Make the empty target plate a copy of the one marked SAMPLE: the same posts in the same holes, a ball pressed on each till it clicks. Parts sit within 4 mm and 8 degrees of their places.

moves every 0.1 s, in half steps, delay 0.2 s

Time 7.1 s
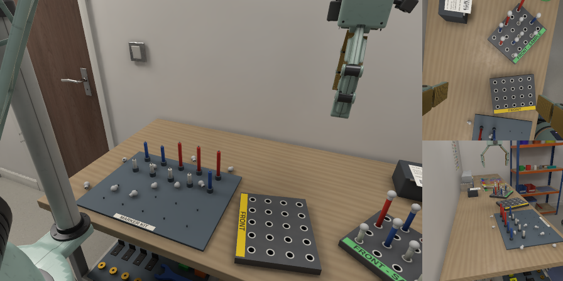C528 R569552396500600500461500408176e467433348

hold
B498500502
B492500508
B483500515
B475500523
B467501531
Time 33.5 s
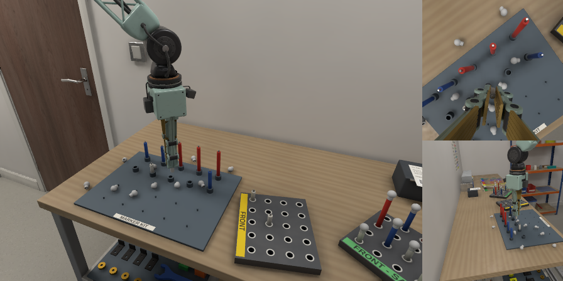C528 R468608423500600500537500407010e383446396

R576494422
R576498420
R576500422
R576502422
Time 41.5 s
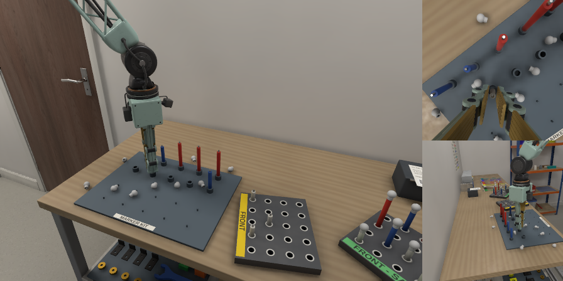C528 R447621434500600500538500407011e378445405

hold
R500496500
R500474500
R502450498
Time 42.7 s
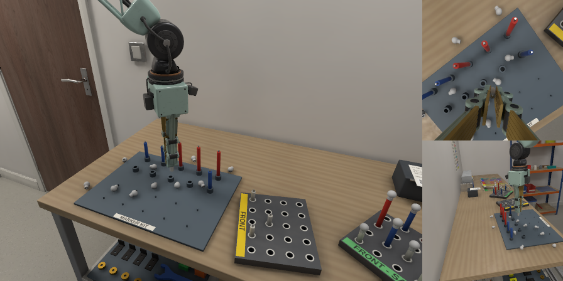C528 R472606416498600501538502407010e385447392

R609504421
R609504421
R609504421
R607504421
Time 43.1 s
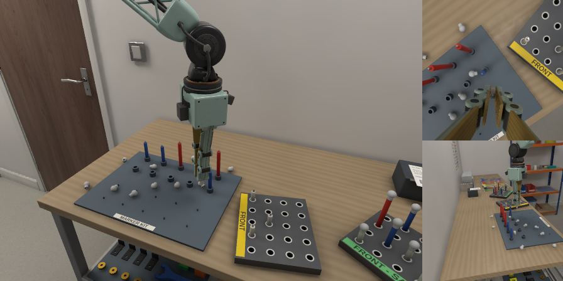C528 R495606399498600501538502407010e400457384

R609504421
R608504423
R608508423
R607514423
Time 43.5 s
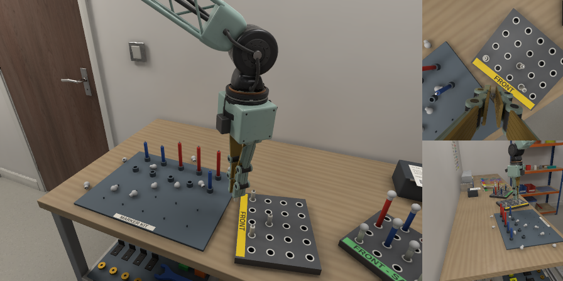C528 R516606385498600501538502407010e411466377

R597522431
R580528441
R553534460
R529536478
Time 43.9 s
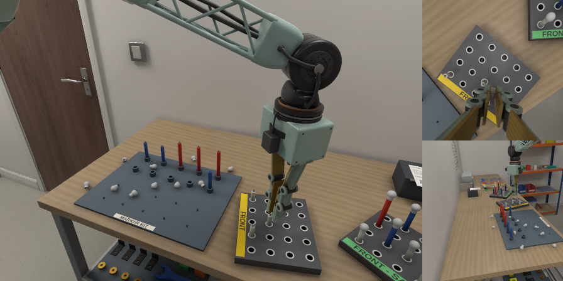C528 R537609369497600501538502407010e426484369

R514530491
R505520497
hold
hold
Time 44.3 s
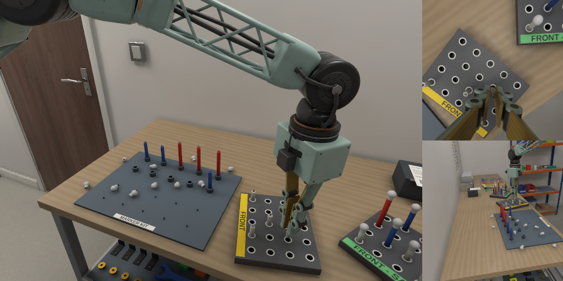C528 R543615365499600500538501407010e432493366

hold
hold
hold
hold
R500502500
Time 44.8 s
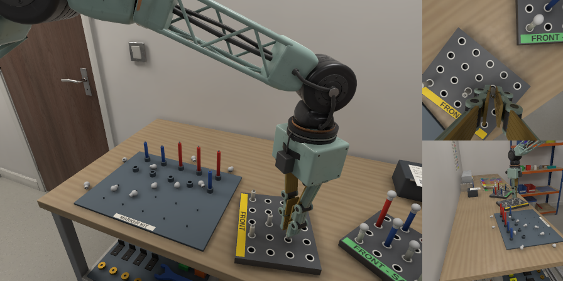C528 R543616365500600500538500407010e431493366

R500506500
R500508500
R500510500
R500510500
R500510500
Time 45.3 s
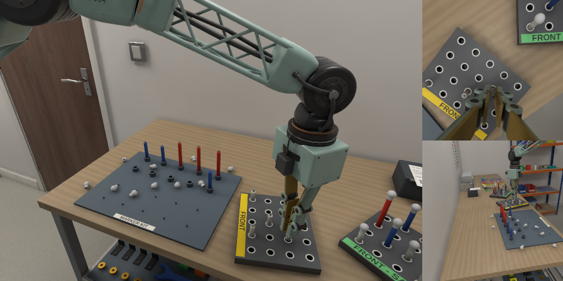C528 R543617365500600500538500407010e432494366

R500510500
R500512500
R500512500
R500512500
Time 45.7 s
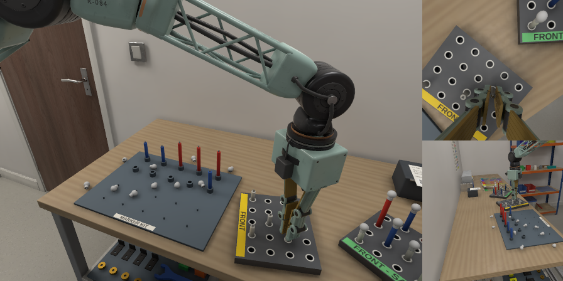C528 R543620365500600500538500407010e432495366

R500508500
hold
hold
R500502500500500500518
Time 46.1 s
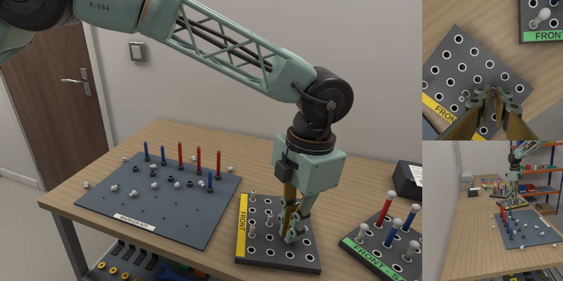C528 R543621365500600500538500407010e433495366

hold
hold
hold
hold
R500498500
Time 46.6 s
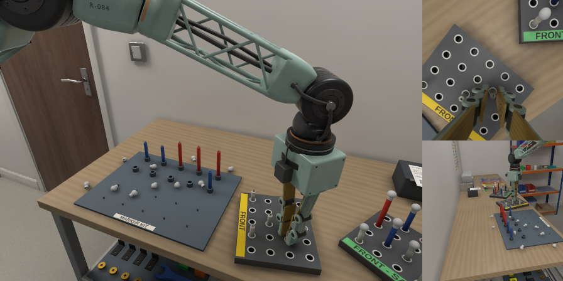C528 R543622365500600500538500407028e433495366

R500492500
R500472500
R498452502
R486444507
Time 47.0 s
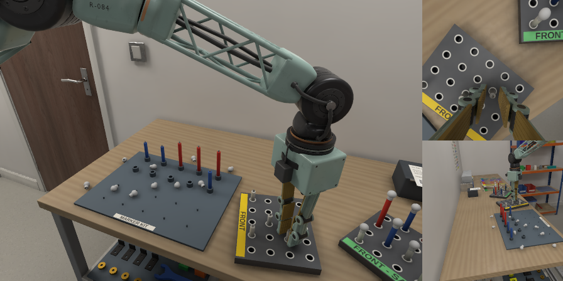C528 R543620365500600500538500407028e432494366

R470452516497498503500
R443464529494494509500
R417480542491492514500
R404488547490492516500
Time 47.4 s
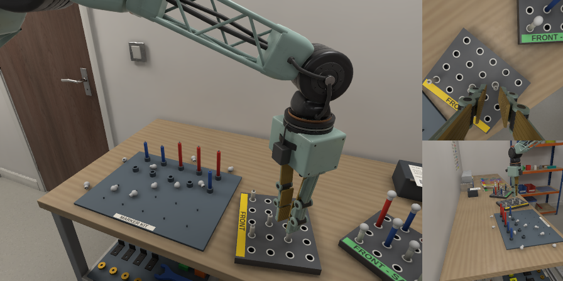C528 R538609367499600499539499408028e426485369

R401496551490492516500
R399502550492490519500
R399504550491490521500
R399504550490490520500
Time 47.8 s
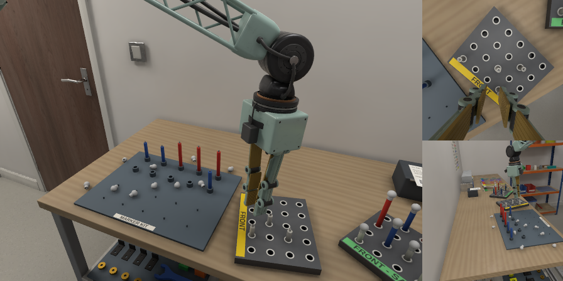C528 R521607376492599493544497410028e419476376

R399504550489490522500
R399504550489490522500
R401508551489490522500
R399504550489490522500
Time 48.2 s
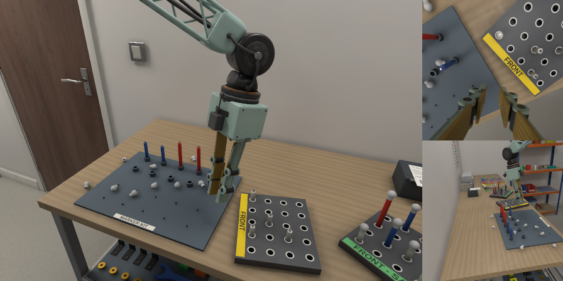C528 R496608389480597483552496415028e411468388

R399504550489490522500
R399506550491492521500
R401508551492492519500
R400510548492492519500
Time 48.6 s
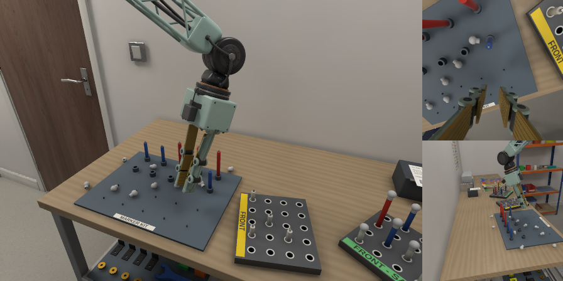C528 R474609399470592474560497420028e405464398

R402516547492492517500
R410522538495494515500
R422524528495496513500
R446528515
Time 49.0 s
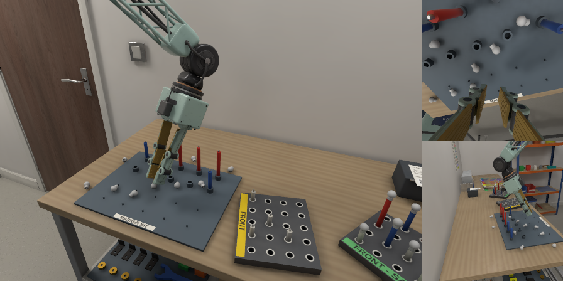C528 R452612410463586466565498424028e399462408

R466528505
R484522497
R495514497
R498508498
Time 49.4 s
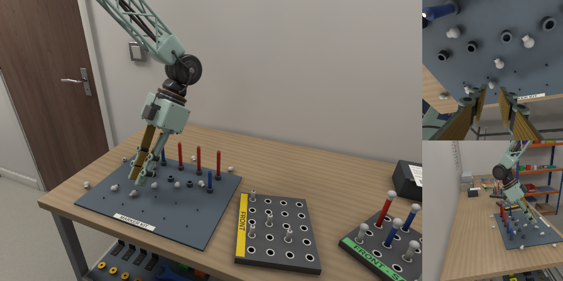C528 R442618412460584463566499425028e399463412

hold
hold
hold
R495508497
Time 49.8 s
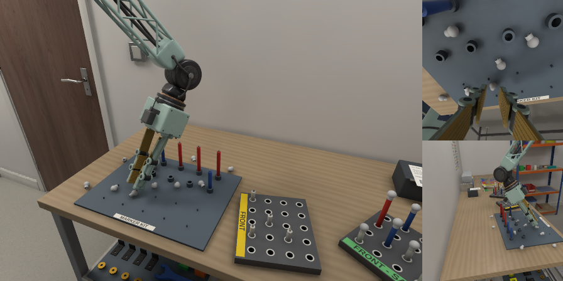C528 R441619412460584464566500425028e399463411

R490516492
R488522489
R490522490
R493516492
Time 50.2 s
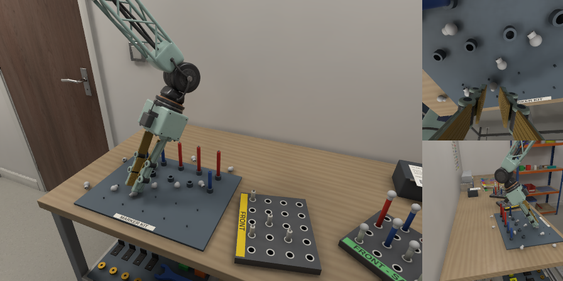C528 R439622411459584464566500425028e400464411

R495510495
R497506497
R498504500500500500472
R498502500
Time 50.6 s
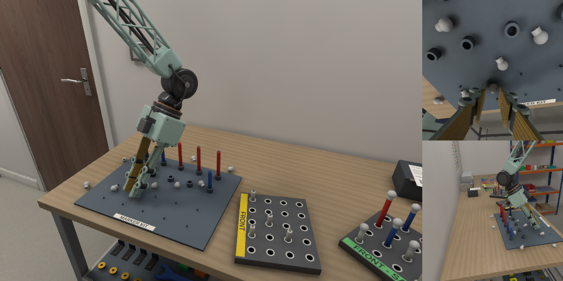C528 R438625409459584464566500425028e401465411

hold
hold
hold
hold
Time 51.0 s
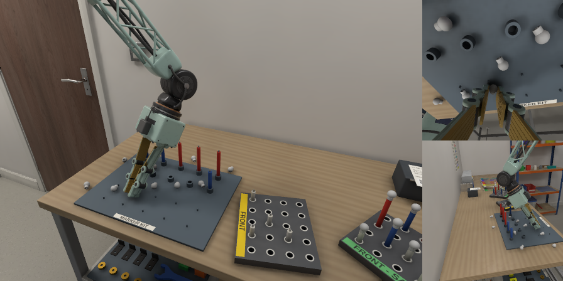C528 R438625409459584464566500425017e401465411

R502496500
R506478499502498498500
R513458497507498495500
R536452493519494488500
